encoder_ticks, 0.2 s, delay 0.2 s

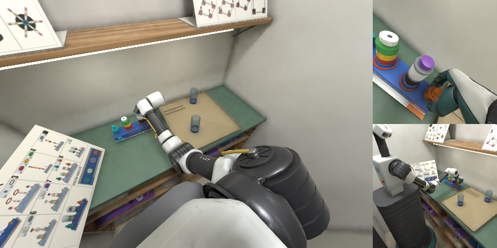R joints 35 -2 73 -5 -70 4, 629 -222 73, 0 -1 -100, 100 -6 0, 37, tips 14 21 125, 24 73 126, 6 73 125, -10 40 63, -22 40 56. Torso joints 392. Base. Head -38 50. Camera 59 -50 669, 49 -39 -77, -62 -79 1
2448,2025,2873,1993,1250,2093,37,14,21,125,24,73,126,6,73,125,-10,40,63,-22,40,56,392,0,0,2048,1615,2617

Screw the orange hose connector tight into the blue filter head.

2559,2137,2736,2432,1133,1495,37,14,20,125,24,72,126,6,73,125,-10,40,66,-22,40,58,392,0,0,2048,1615,2617
